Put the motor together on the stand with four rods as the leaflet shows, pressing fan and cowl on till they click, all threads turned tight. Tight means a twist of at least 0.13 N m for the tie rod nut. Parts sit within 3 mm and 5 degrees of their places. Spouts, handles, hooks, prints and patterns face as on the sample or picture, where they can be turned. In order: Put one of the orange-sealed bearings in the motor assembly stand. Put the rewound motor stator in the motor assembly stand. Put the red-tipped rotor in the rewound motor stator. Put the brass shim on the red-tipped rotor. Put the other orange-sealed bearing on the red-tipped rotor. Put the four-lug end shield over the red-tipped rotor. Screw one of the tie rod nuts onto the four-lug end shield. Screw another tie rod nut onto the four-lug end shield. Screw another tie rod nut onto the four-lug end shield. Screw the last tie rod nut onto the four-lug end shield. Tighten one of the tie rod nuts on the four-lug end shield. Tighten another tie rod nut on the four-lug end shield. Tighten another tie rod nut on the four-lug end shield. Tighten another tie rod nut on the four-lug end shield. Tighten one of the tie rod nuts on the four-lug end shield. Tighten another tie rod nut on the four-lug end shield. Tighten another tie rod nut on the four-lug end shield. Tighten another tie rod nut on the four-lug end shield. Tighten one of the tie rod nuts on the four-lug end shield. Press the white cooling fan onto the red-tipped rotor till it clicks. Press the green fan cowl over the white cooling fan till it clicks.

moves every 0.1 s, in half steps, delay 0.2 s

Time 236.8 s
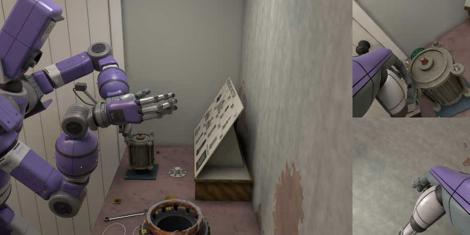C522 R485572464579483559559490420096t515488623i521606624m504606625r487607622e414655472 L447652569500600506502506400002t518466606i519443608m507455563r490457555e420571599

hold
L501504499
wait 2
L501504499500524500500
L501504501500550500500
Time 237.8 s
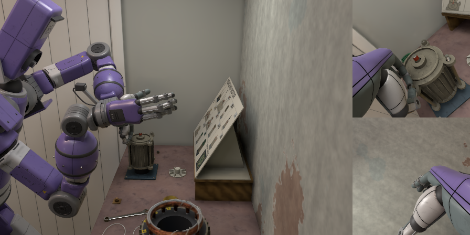C522 R485572464579482559559490420096t515488623i521606624m504606625r487607622e414655471 L447654569502600506470506405002t519466606i519443608m507455563r490457555e417571603

L501502499499608499500e397568609
L501502499499610499500e380564597
L501500499500608500500
L500500500501604499500
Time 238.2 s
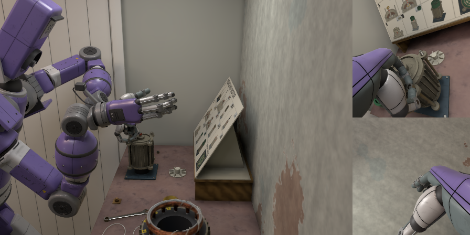C522 R485571465578482559559490420096t515488623i521606624m504606625r487607622e414655471 L448654569505600502411505455002t519466606i519443608m507455563r490457555e400580624

L500502500499592499500
L500502500497578500500
L500502500499572499500
L500500500499568499500
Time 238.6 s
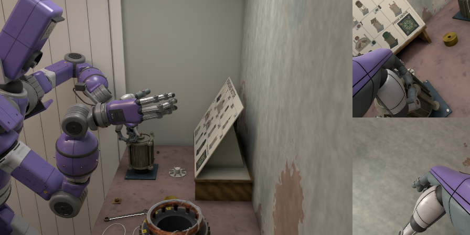C522 R485572464579483559559490420096t515488623i521606624m504606625r487607622e415655471 L448654569505600498404505528002t519466606i519443608m507455563r490457555e379587636

L500500500499566499500e506502500
Re497500503 L500500500500564500500t500495498i501508495e514518498
L500502500500570500500e524532494
L500502500499580501500
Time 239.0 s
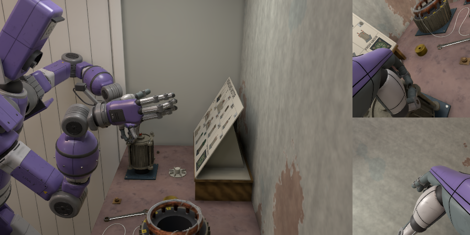C522 R485572464579483559559490419096t515488623i521606624m504606625r487607622e415655471 L449654569504600496430505571001t519466606i519443608m507455563r490457555e377587636

L500500500497590500500
L500500497497598500500
L500500497499606501500
L499500499499608501500
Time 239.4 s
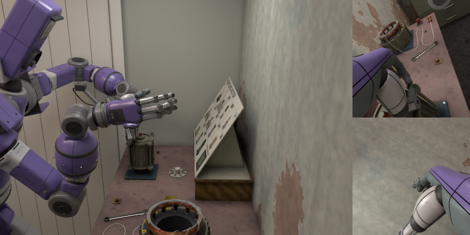C522 R485572464579482559558490419096t515488623i521606624m504606625r487607622e414655472 L449654568501600494479506598001t519465606i518443608m507455563r490457555e386592634

L499500499500610500500e589504437
L499500499500608500500
L499500499500608500500e575492428
L499500501500606500500e563484432
